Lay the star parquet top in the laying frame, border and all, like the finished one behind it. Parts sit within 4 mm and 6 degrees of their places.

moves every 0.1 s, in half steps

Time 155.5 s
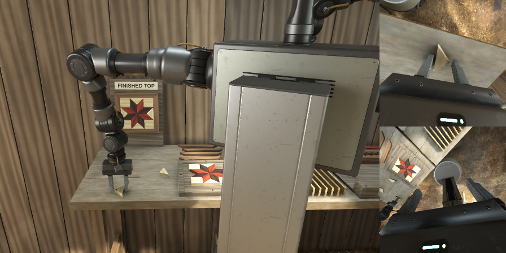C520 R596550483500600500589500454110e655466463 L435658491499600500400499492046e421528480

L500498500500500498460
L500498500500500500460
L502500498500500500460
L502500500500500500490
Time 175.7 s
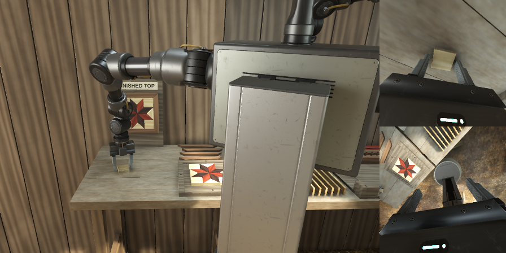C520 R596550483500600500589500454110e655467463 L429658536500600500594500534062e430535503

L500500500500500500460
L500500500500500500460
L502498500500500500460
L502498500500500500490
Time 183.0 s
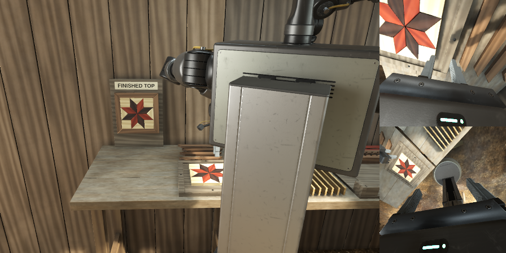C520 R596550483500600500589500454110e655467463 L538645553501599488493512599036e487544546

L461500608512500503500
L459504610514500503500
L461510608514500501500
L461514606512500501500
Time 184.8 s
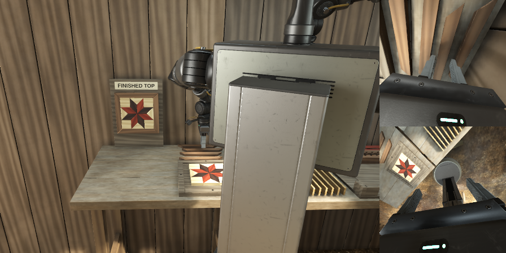C520 R596550483500600500589500454110e655467463 L524653591500600500493500600036e497549548

L500532500
L500526500
L500518500
hold
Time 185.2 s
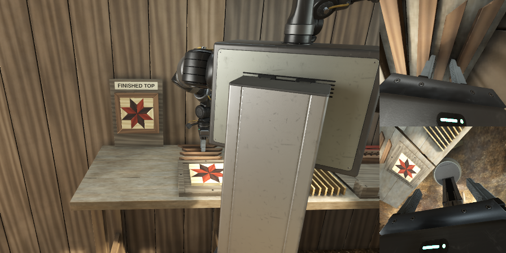C520 R596550483500600500589500454110e655466463 L524658591500600499494501600036e501552547

hold
hold
L500500500500500500464
hold
hold
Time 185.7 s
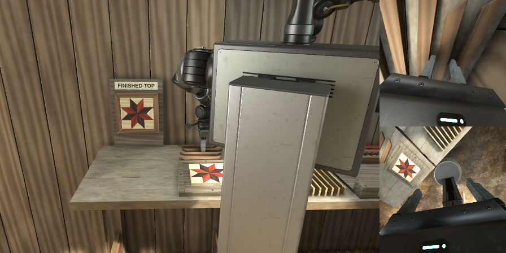C520 R596550483500600500589500454110e655466463 L524658591500600499494501600030e501552547

hold
hold
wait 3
L500486498
L500470498
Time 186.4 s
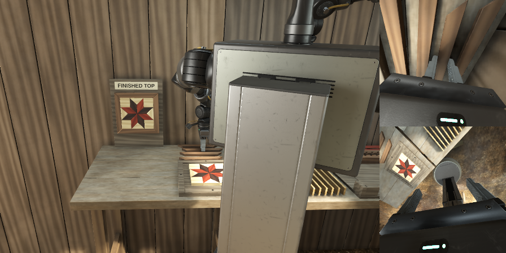C520 R596550483500600500589500454110e655466463 L524658591500600499494501600026e500552547

L504452490500506500500
L509444476500514500500
L522446451500532500500
L533458429500548500500
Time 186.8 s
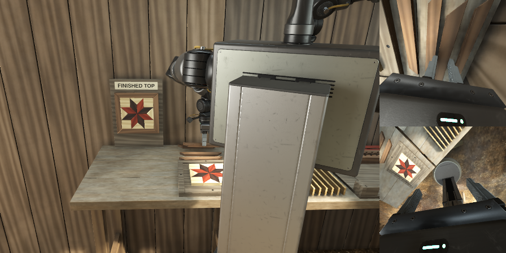C520 R596550483500600500589500454110e655466463 L526648587500600500505500600026e493544548

L540476410498558500500
L542488404498562500500
L546496400498566500500e500488502
L546500402498566500500e512490505
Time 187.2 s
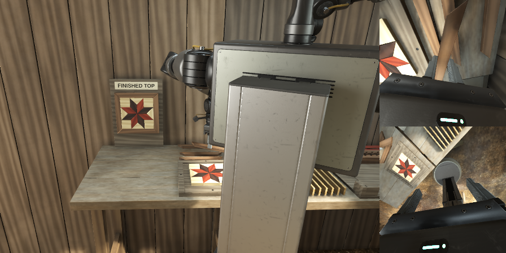C520 R596550483500600500589500454110e655467463 L535644568499600500546500589026e489540547

L546500400498566500500e516496505
L544500402500566498500e522500505
L544500400500566498500e534500507
L544502402498564500500e544502510
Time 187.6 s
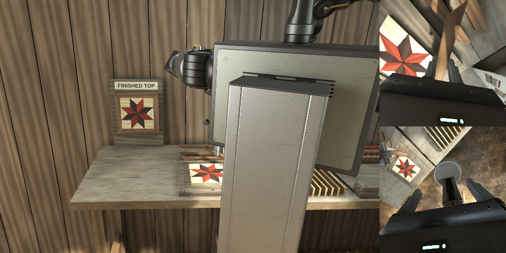C520 R596550483500600500589500454110e655466463 L543644548500600500581500559026e494539549

L546504402498564500500
L544506406498562500500
L538508418500554500500
L531508433500544500500
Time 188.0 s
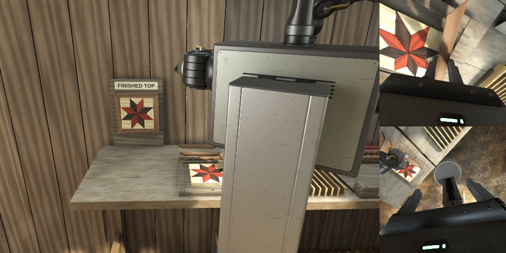C520 R596550483500600500589500454110e655467463 L552645529500600500598500520026e505542550

L520506459500528500500
L509506478500514500500
L502502492500506500500
hold
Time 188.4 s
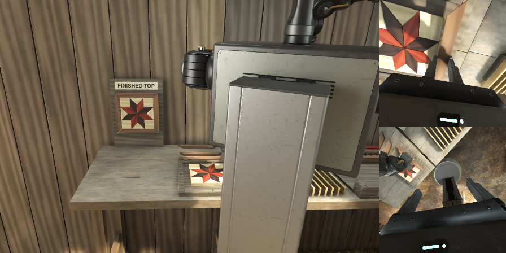C520 R596550483500600500589500454110e655467463 L554647523500600500600500506026e510544550

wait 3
L500500500
hold
hold
L500510500
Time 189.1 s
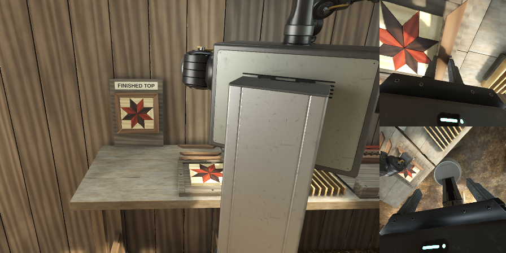C520 R596550483500600500589500454110e655467463 L554647523500600500600500506026e510544550

L500520500
L498526500
L498524500
L496516500
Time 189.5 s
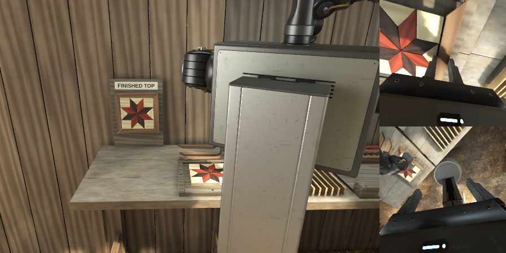C520 R596550483500600500589500454110e655467463 L554652523500600500600500506026e510547549

L496506500
L496502498
hold
L498502498
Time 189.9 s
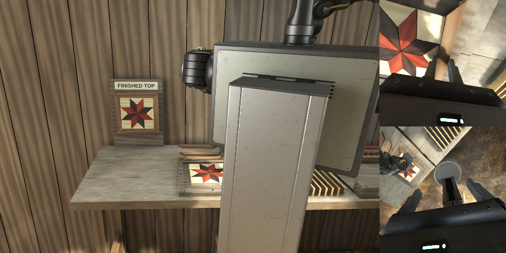C520 R596550483500600500589500454110e655467463 L553652523500600500600500506026e510548549

L498504500
L498506500
L500504500500500500510
L500502500500500500506
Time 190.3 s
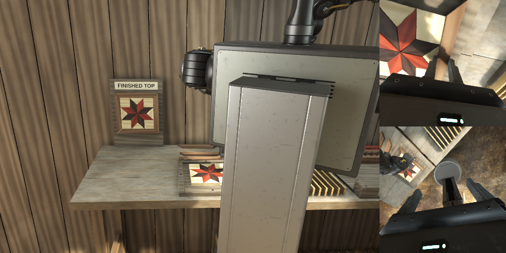C520 R596550483500600500589500454110e655467463 L553653523500600500600500506030e509549549

hold
hold
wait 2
L500486500
L500474502500498500500
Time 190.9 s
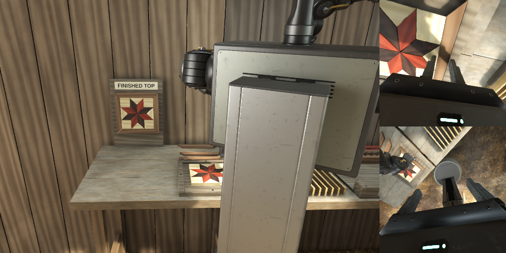C520 R596550483500600500589500454110e655467463 L553652523500600500600500506032e509548549

L496468510500492500500
L489472524500484500540
L474476551500470500540e458470500
L461482576500456500540e442468497
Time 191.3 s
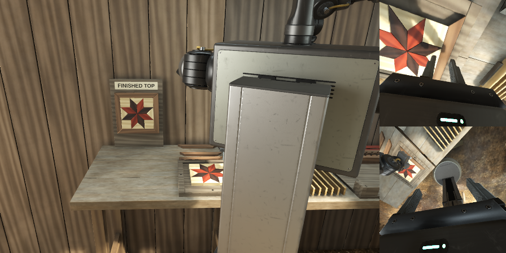C520 R596550482500600500589500454110e655467463 L551647528500600500599500517035e505543550

L452490598500442500540
L449496604500438500538
L447498606500436500500
L447498604500436500500
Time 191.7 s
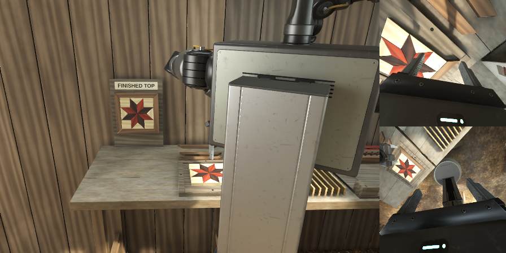C520 R596550483500600500589500454110e655467463 L541645548500600499583500556087e492540548

L447498606500436500500
L447500606502436500500
L447502606502436500500e496500500
L447504606500436502500
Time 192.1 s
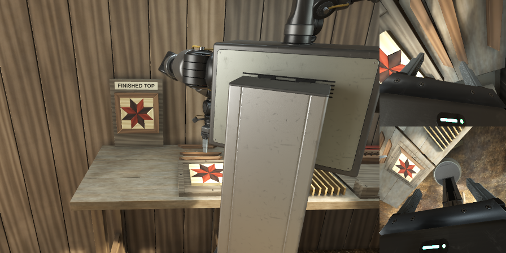C520 R596550483500600500589500454110e655467463 L531645570500600499550500586087e487540547

L447508606500438502500
L452514602502440500500
L456520588502446500500
L465520571502456500500
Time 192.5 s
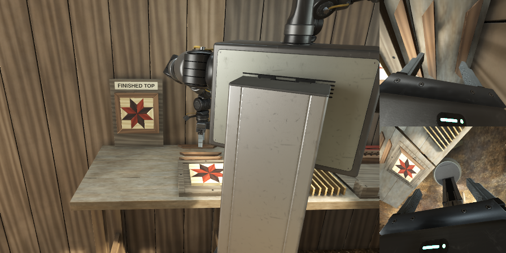C520 R596550483500600500589500454110e655467463 L521648590500600499511501599087e493544548

L478516545502472502500
L489512524502486502500
hold
hold
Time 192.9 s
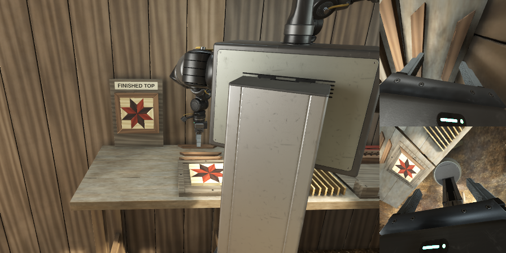C520 R596550483500600500589500454110e655467463 L518651597500600499497501600087e499548548

hold
hold
hold
L500500500
hold
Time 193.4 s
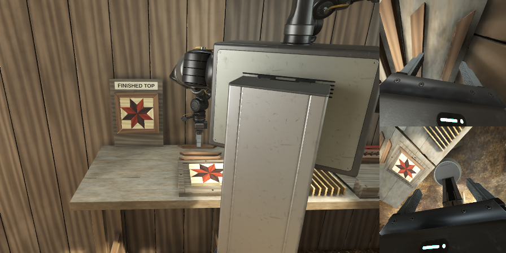C520 R596550483500600500589500454110e655467463 L518651597500600500497500600087e499548548

hold
L500506502
L502514506
L504522506
L504524504500500498500
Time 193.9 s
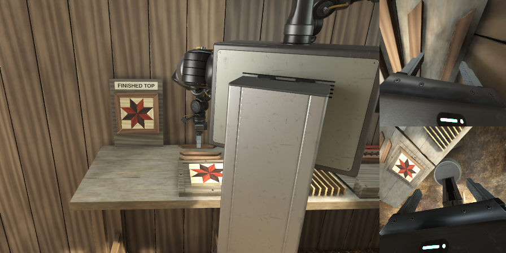C520 R596550483500600500589500454110e655467463 L518653597500600500497500600087e501550548

L502524502
L498522500
L500516500
L500510500
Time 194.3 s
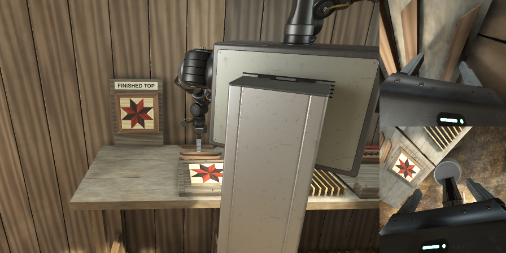C520 R596550483500600500589500454110e655467463 L518658598501600500497500600087e504554547

L500506498
L500502498
hold
L500498500500500500460
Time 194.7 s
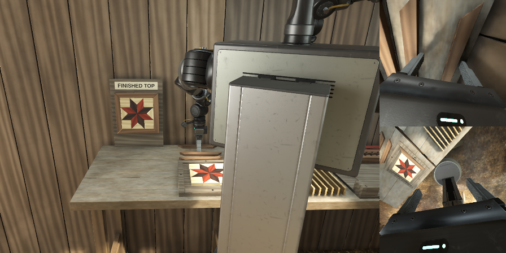C520 R596550483500600500589500454110e655467463 L518658598500600500497500600087e504555547

L500498500500500500460
L500500500500500500460
L500500500500500500460
L500500500500500500460
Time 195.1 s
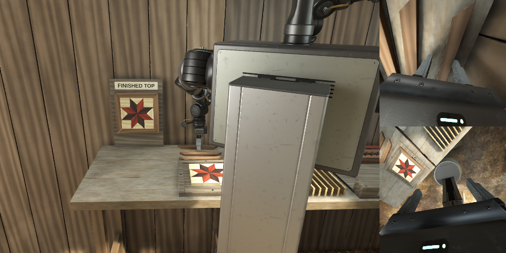C520 R596550483500600500589500454110e655467463 L518658598501600500497500600043e504555547

L500500500500500500460
L500500500500500500471
hold
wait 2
L500486498
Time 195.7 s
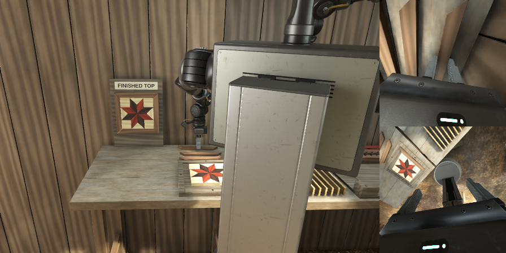C520 R596550483500600500589500454110e655467463 L518658598501600500497500600026e504555547

L500470498
L500452492500506500500
L503444482500516500500
L506448460500534500500
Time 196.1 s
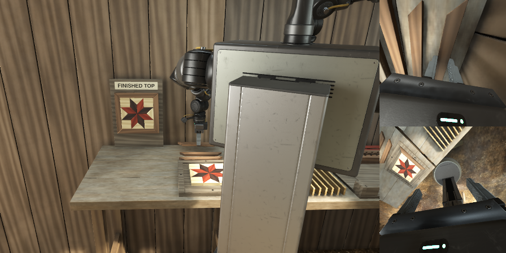C520 R596550483500600500589500454110e655467463 L518650596500600500502500600026e497548548

L509460442500550500500e438450495
L509476428498562500500e444458492
L509488422498566500500e456466492
L511496420498568500500
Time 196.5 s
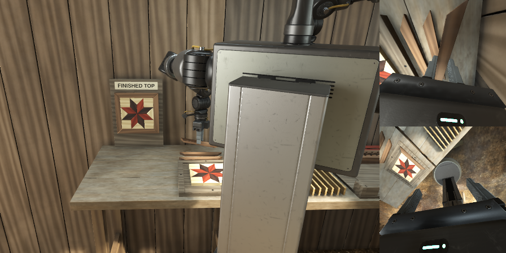C520 R596550483500600500589500454110e655467463 L520645583500600500541500591026e486539547

L511498420500568500500
L511500420500570500500
L511498420500570500500
L511498420498570500500
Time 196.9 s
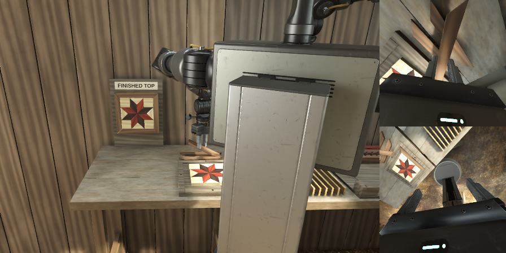C520 R596550483500600500589500454110e655466463 L522644567500600500579500562026e480536545

L509500420498568500500e474508489
L511500422498568498500e480508491
L511500422500568500500
L509500422500568500500
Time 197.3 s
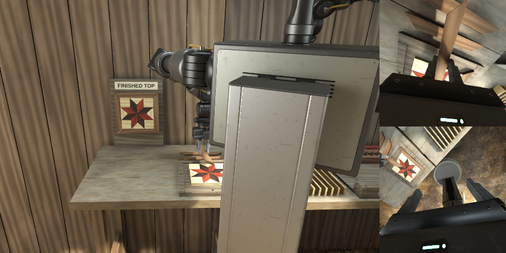C520 R596550483500600500589500454110e655467463 L524644551500600500598500518026e476537543

L509500420500568500500
L511500420498568500500
L511500420498570500500e502516500
L511500422500568500500e504524500
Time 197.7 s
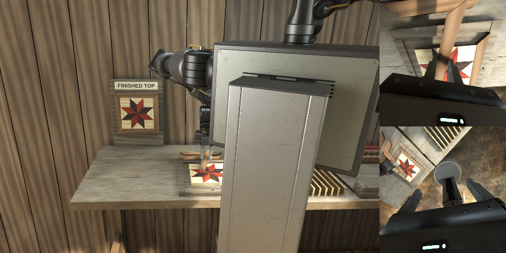C520 R596550483500600500589500454110e655466463 L526644535500600500595500470026e477538543

L509500420500568500500e510524502
L511500420500568500500e524518509
L511500420500568500500e536516512
L511500420500568500500
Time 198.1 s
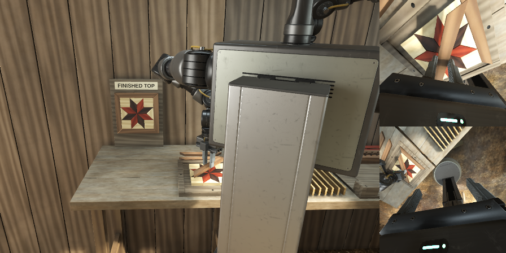C520 R596550483500600500589500454110e655466463 L528644520500600500571500429026e481543545

L511500420498568500500
L509504422498568500500
L509506426500566500500
L509508434500558500500
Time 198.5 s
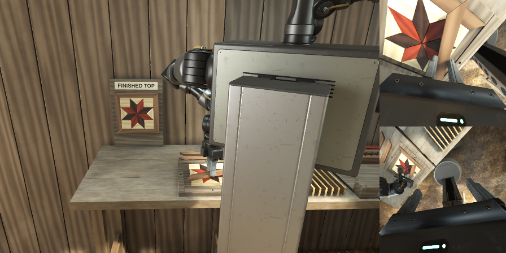C520 R596550483500600500589500454110e655466463 L529645504500600500530500405026e492550546

L508508448500544500500
L505508466500528500500
L503504482500516500500
L500502492
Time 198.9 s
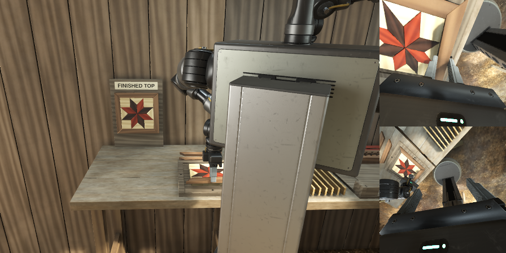C520 R596550483500600500589500454110e655466463 L531647496500600500507500400026e500555546

hold
L500500500
L500500502500500500500
hold
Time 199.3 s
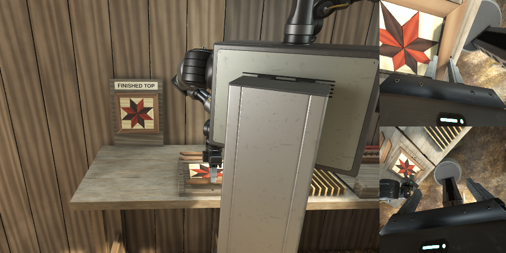C520 R596550483500600500589500454110e655466463 L530647496500600500506500400026e501555546

hold
hold
L498508500
L496518500e492510494
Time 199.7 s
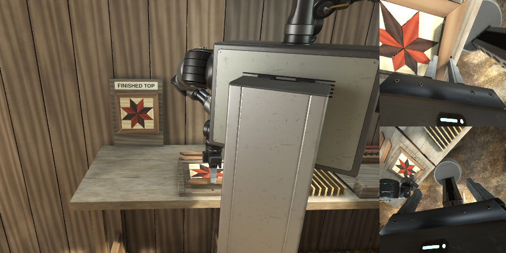C520 R596550483500600500589500454110e655466463 L530648496500600500506500400026e500556546

L496524500
L496522500
L498514502
L500506504
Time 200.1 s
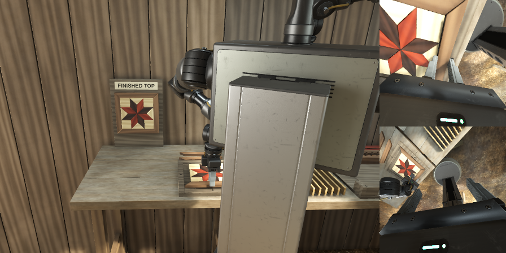C520 R596550483500600500589500454110e655467463 L530652496500600500506500400026e497558545

L502502504
L500502502
L500502502
L500504500
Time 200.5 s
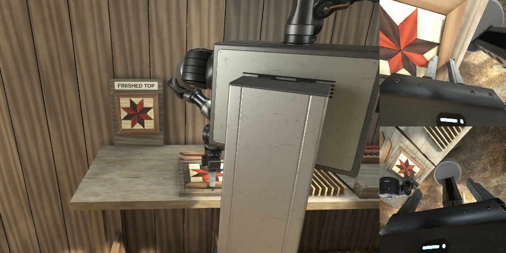C520 R596550483500600500589500454110e655467463 L530652497500600500506500400026e496558545

L500504500
L500504500500500500510
L500502500500500500506
hold
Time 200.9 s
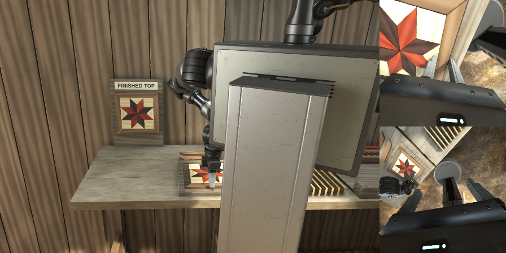C520 R596550483500600500589500454110e655467463 L530653497500600500506500400033e496559544

hold
hold
hold
L500486500
L500474502
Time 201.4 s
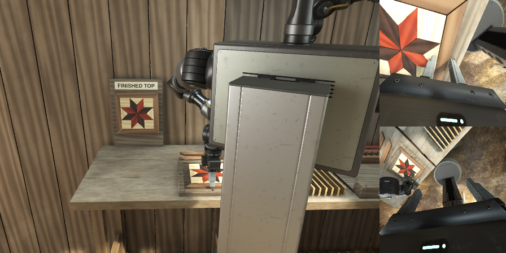C520 R596550483500600500589500454110e655467463 L530651497500600500506500400032e496558545

L500468510
L497472526500500500507
L492478556
L488484586500498500500
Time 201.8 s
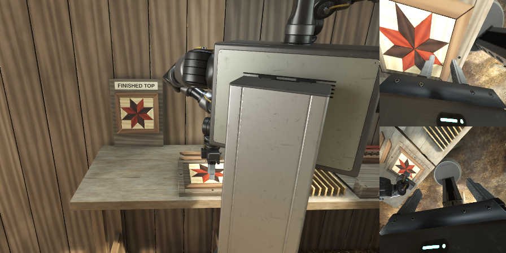C520 R596550482500600500589500454110e655467463 L529646505500600500506500400039e492552546

L485490605
L483494613500498500500e439452485
L485498617
L487498618502498500500
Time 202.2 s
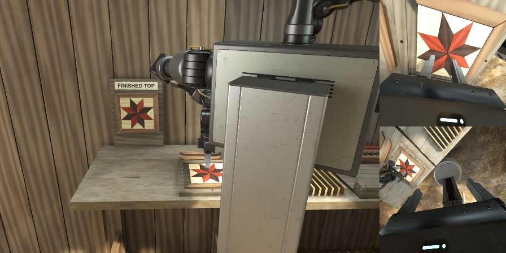C520 R596550483500600500589500454110e655467463 L526645528500600499508499400039e478542543

L485500617
L483502615
L483510615500498500500
L485516609
